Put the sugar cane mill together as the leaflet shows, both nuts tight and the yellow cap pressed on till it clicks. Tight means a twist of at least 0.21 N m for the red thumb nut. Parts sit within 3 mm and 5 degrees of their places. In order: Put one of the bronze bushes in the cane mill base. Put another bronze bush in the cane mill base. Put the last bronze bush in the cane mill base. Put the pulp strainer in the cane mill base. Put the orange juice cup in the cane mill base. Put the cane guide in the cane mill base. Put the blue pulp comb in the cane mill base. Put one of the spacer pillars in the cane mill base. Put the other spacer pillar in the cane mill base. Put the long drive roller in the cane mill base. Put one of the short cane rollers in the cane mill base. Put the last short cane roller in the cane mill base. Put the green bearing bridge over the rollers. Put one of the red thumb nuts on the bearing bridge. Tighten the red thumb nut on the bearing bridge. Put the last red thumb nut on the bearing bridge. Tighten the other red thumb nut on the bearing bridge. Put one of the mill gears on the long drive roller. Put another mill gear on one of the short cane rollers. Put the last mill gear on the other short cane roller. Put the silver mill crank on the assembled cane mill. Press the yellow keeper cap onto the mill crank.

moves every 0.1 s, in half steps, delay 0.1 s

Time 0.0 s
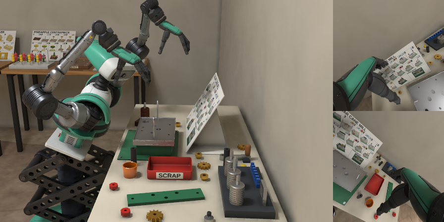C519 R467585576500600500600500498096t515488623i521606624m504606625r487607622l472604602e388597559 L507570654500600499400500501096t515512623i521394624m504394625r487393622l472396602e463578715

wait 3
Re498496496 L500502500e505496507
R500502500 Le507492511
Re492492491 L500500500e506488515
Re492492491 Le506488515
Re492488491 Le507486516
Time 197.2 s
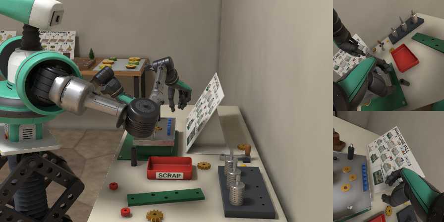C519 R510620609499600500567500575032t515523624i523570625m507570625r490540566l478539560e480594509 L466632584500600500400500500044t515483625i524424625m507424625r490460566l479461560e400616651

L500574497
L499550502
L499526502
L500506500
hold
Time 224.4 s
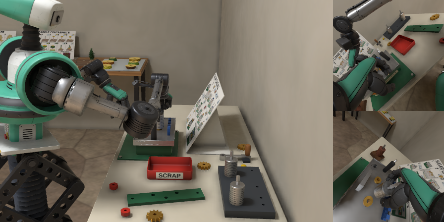C519 R491638633501600502508498600054t515512624i524581625m506582626r490540565l478540558e478602525 L448630613500600500403500525033t515477625i523429625m506429625r490460566l479461560e368614674

R500476500
R498456499
R497442500l501499501
R500432500
R499428502
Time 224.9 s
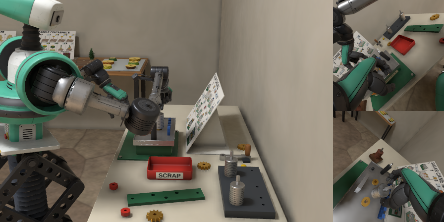C519 R490629633501600502508498600054t515512624i524581625m506582626r490540566l479539559e479599526 L448630613500600500403500525033t515477625i523429625m506429625r490460566l479461560e368614674

R500426500
R498428499
R498442499e509468508
R500468500
R500492500
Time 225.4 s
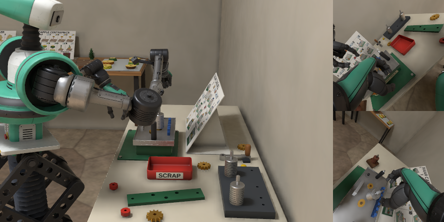C519 R490613633501600502508498600054t515512624i524581625m506582626r490540566l479539559e481592528 L448630613500600500403500525033t515477625i523429625m506429625r490460566l479461560e368614674

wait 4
R500500500
hold
hold
R529510464500510500500t500495500i500506500m500505500
R559518432500518500500t500494500m500506500
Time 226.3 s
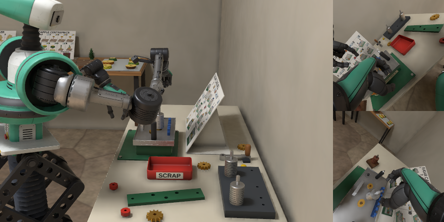C519 R491613633501600502508498600054t515512624i524581625m506582626r490540566l479539559e481591528 L448630613500600500403500525033t515477625i523429625m506429625r490460566l479461560e368614674

R578524408499524502500
R575524409499524502500i500502500
R574524410499524502500
R572524412498524499500
R572522412498524499500
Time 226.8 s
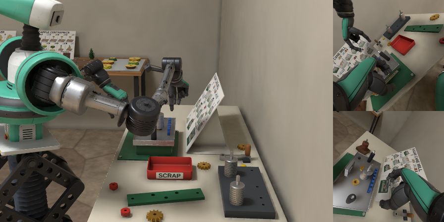C519 R509619611500600502528498596065t515507624i524587626m506587626r490540566l479539559e480594510 L448630613500600500403500525033t515477625i523429625m506429625r490460566l479461560e368614674

R574524410499524502500e486490435
R575524412499524502500
R575524412499524502500
R572524412500524500500
R572522412500524500500
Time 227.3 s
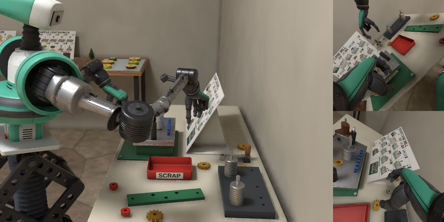C519 R527625589500600501548499588066t515506624i524587626m506587626r490540566l479539559e477592495 L448630613500600500403500525033t515477625i523429625m506429625r490460566l479461560e368614674

R572522412498524499500
R574524413497524500500
R575524412498524499500
R575524412500526500500
R572524412500526500500
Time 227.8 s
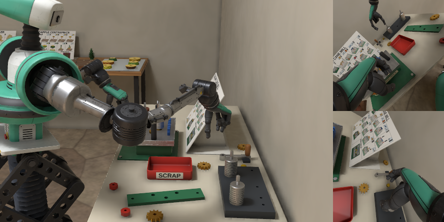C519 R545631566500600500565500576066t515506624i524587626m506587626r490540566l479539559e473591486 L448630613500600500403500525033t515477625i523429625m506429625r490460566l479461560e368614674

R568524416500524500500e498492490
R552532437498516499500
R532540461498510499500
R514534483
R506516492
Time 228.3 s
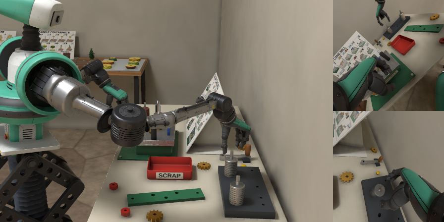C519 R558640550500600500576500566066t515506624i524587626m506587626r490540566l479539559e472591485 L448630613500600500403500525033t515477625i523429625m506429625r490460566l479461560e368614674

R501504498
R500500500500502500500
hold
hold
hold
R498512512t500502500m500499500
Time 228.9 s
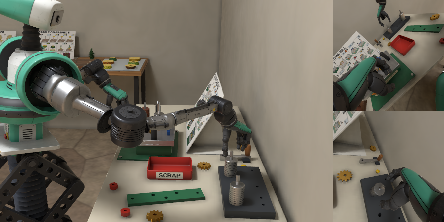C519 R558641550500600500576500565066t515506624i524587626m506587626r490540566l479539559e472591485 L448630613500600500403500525033t515477625i523429625m506429625r490460566l479461560e369614674

R496528520501498498500t500507500i500497500m500497499l500500499
R496542517t500502500i500498500m500498500l500500501
R498546506t500504500i500498500m500498500l500501500
R500548500t500499500l500500501
R500546500t500499500
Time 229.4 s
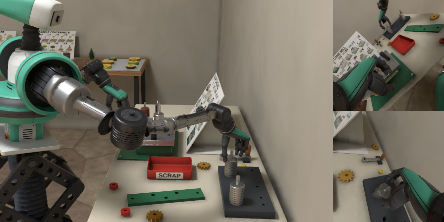C519 R558649552500600500576500565059t515511624i524585626m506585625r490540566l479539560e472594487 L448630613500600500403500525033t515477625i523429625m506429625r490460566l479461560e369614674

R500530500
hold
hold
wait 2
Rt500505500i500495500m500495500
hold
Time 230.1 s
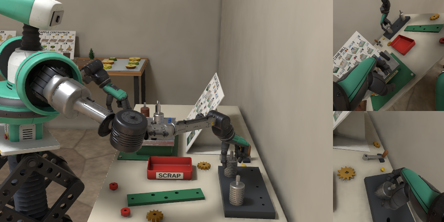C519 R558654552500600500576500565060t515510624i524585626m506585625r490540566l479539560e472596488 L448630613500600500403500525033t515477625i523429625m506429625r490460566l479461560e369614674

Ri500495500m500495500
Rt500504500i500495500m500495500
Rt500504500i500495500m500495500
Rt500504500i500495500m500495500
Rt500504500i500495500m500495500
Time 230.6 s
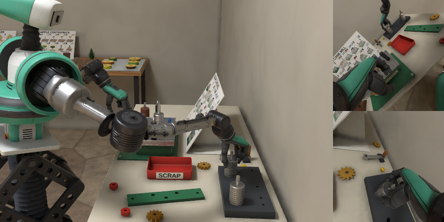C519 R558654552500600500576500565045t515516625i524576626m506576625r490540566l479539560e472596488 L448630613500600500403500525033t515477625i523429625m506429625r490460566l479461560e368614674

Rt500499500i500494500m500495500
Ri500494500m500495500
Rt500506499i499497499m500498499l500500499
Rt501519496i499493498m500494497r500501498l500500498
Rt502530493i498489497m500489496r500500497l501500497
Rt503532492i499486497m500487496
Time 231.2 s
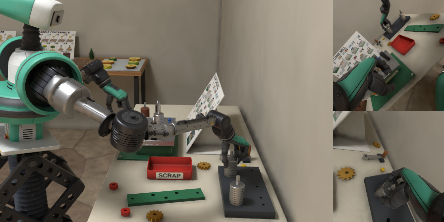C519 R558654553500600500576500566040t515517624i524572625m506572625r490540565l479539559e472596488 L448630613500600500403500525033t515477625i523429625m506429625r490460566l479461560e368614674

Ri498485496m500486495r500500497l501501497
R500498500i498484496m500485495r500500497
Rt503530491l500500498
Rr500500497l500500498
R500496500
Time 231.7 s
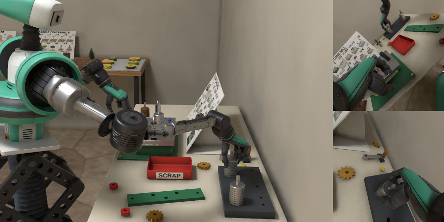C519 R558654552500600500576500565037t515519624i524572625m506572625r491540561l479540555e472596487 L448630613500600500403500525033t515477625i523429625m506429625r490460566l479461560e369614674

R500486500r500501497l500501498
R500476500
R500464500
R500452500r499501498l500501498
R497420500 L496498499
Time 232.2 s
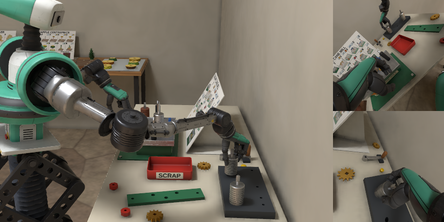C519 R558651552500600500576500566037t515519624i524572625m506572625r491541557l479541553e472596487 L449630613500600500403500525033t515477625i523429625m506429625r490460566l479461560e369614674

R497392500
R499372502r500502499
R497372500
R497370500e512462505
R497372500e514460509
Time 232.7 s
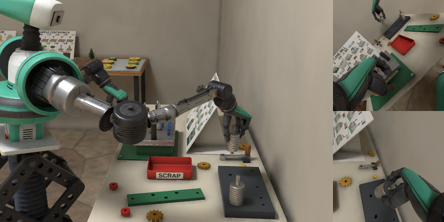C519 R558625552500600500576499565037t515519624i524572625m506572625r490543556l478541551e473589485 L449630613500600500403500525033t515477625i523429625m506429625r490460566l479461560e369614674

R493378505
R488388511500498500500
R477404525500496500500
R467422537
R452444556499496502500
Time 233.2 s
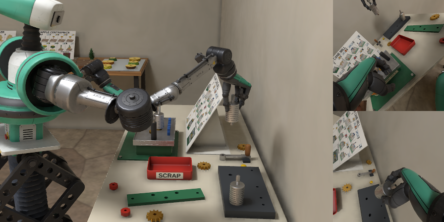C519 R555600555500600500575500566037t515519624i524572625m506572625r490543556l478541551e476581489 L449630613500600500403500525033t515477625i523429625m506429625r490460566l479461560e369614674

R440462570500494500500
R430480582500492500500
R426488590500492500500
R424492593500492500500e510500529
R423494594500492500500
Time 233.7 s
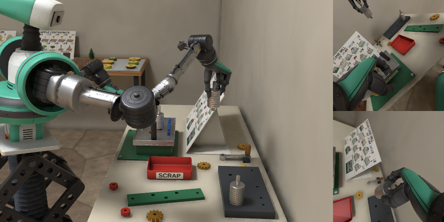C519 R540594575500600500571500570037t515519624i524572625m506572625r490543556l478541551e479581494 L449630613500600500403500525033t515477625i523429625m506429625r490460566l479461560e369614674

R421494593500492500500
R421494593500492503500
R422492592502492501500
R422492592500492500500
R422494592500492500500
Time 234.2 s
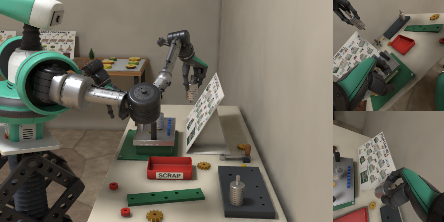C519 R522594598500600500566500575037t515519624i524572625m506572625r490543556l478541551e482582505 L449630613500600500403500525033t515477625i523429625m506429625r490460566l479461560e368614674

R422494592500492500500e508494569
R422494592500492500500e504492571
R422492592500492500500e500492575
R424492593502492501500e497494580
R422496592502492501500e493492582
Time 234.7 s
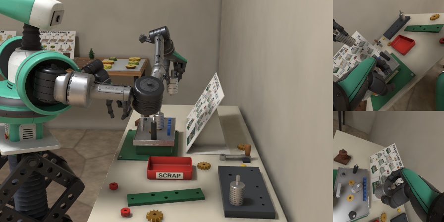C519 R503594622500600500561500579037t515519624i524572625m506572625r490543556l478541551e484581523 L449630613500600500403500525033t515477625i523429625m506429625r490460566l479461560e368614674

R426500587500494500500e488494578
R433508579501494498500e484496570
R444526565e485508553
R457546550502496501500e486520535
R472570531e490534515
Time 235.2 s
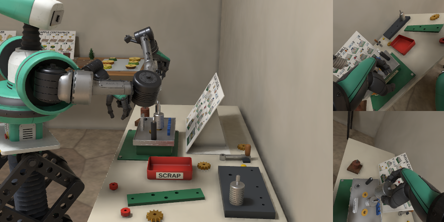C519 R487598642500600500557500582037t515519624i524572625m506572625r490543556l478541551e481581541 L448630613500600500403500525033t515477625i523429625m506429625r490460566l479461560e368614674

R485586519e492540501
R492604506e495548488
R496606502501498498500e493550484
R498594499e493544484
R501570498e493532489
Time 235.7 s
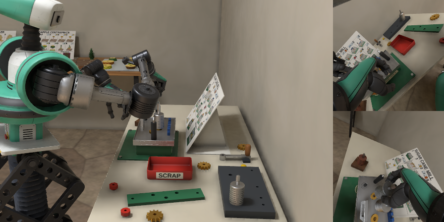C519 R484623645499600500556500583037t516519624i524572625m506572625r490543556l478541551e479591542 L448630613500600500403500525033t515477625i523429625m506429625r490460566l479461560e369614674

R500542497e495518493
R498520499t501530491e497510497
R497502500e500502500
Re502500501
hold
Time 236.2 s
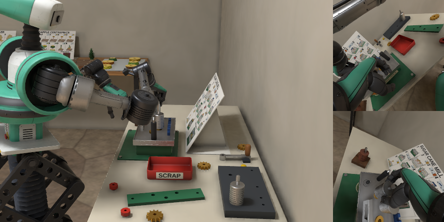C519 R484633645499600501556500583037t515519624i524572625m506572625r490543556l478541551e477597540 L448630613500600500403500525033t515477625i523429625m506429625r490460566l479461560e368614674

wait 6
R498492499
hold
hold
R501494493500502500500
R502498488500502497500
R500502487
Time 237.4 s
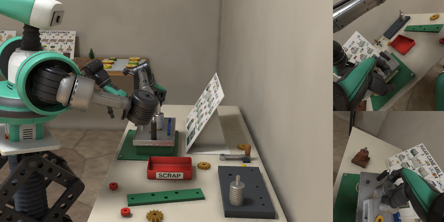C519 R484632645500600501556500583037t515519624i524572625m506572625r490543556l478541551e478597540 L448630613500600500403500525033t515477625i523429625m506429625r490460566l479461560e369614674

R499502492
R501500496
R500498500t503530491m499485495
hold
R497494500
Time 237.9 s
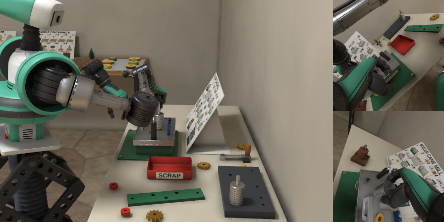C519 R485634644501600500556499583037t515519624i524572625m506572625r490543556l478541551e478597538 L448630613500600500403500525033t515477625i523429625m506429625r490460566l479461560e369614674

R497494500
R496494499
R497494497
R500496497
R501500498
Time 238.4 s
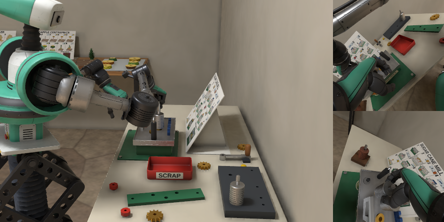C519 R484635643501600500556499583037t515519624i524572625m505572625r490543556l478541551e478598538 L448630613500600500403500525033t515477625i523429625m506429625r490460566l479461560e369614674

R500506500
R498510499
R498510499
R498504499
R498498499
